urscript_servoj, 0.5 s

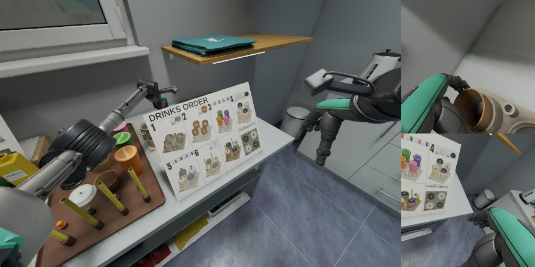R joints 82 56 -55 128 61 -97 62, 466 -158 235, 0 0 -100, 100 0 0, 96, tips 15 -12 123, 21 106 124, 4 106 125, -13 107 122, -28 104 102. L joints 77 29 -42 36 38 -59 17, 738 404 72, 0 2 -100, -95 -30 -1, 85, tips 15 2 124, 23 -97 125, 6 -97 126, -10 -40 64, -22 -39 58. Torso joints 223. Base. Camera 152 24 483, 73 23 -64, 27 -96 -4
servoj([1.4282, 0.9744, -0.9565, 2.2408, 1.0641, -1.6923, 1.0765]) # right
rq_move(0) # right
set_thumb([0.015, -0.012, 0.123]) # right
set_index([0.021, 0.106, 0.124]) # right
set_middle([0.004, 0.106, 0.125]) # right
set_ring([-0.013, 0.107, 0.122]) # right
set_little([-0.028, 0.104, 0.102]) # right
servoj([1.3379, 0.5080, -0.7289, 0.6347, 0.6571, -1.0239, 0.3046]) # left
rq_move(30) # left
set_thumb([0.015, 0.002, 0.124]) # left
set_index([0.023, -0.097, 0.125]) # left
set_middle([0.006, -0.097, 0.126]) # left
set_ring([-0.010, -0.040, 0.064]) # left
set_little([-0.022, -0.039, 0.058]) # left
set_torso([0.223])
set_base([0.000, 0.000, 0.0000])

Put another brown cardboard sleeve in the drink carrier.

servoj([1.4288, 0.9739, -0.9565, 2.2422, 1.0641, -1.6938, 1.0778]) # right
servoj([1.3043, 0.6106, -0.6974, 0.8184, 0.6836, -1.1296, 0.3198]) # left
rq_move(20) # left
set_thumb([0.015, 0.005, 0.124]) # left
set_index([0.023, -0.099, 0.125]) # left
set_middle([0.006, -0.099, 0.126]) # left
set_ring([-0.010, -0.040, 0.066]) # left
set_little([-0.021, -0.039, 0.059]) # left
set_base([0.000, 0.000, -0.0002])
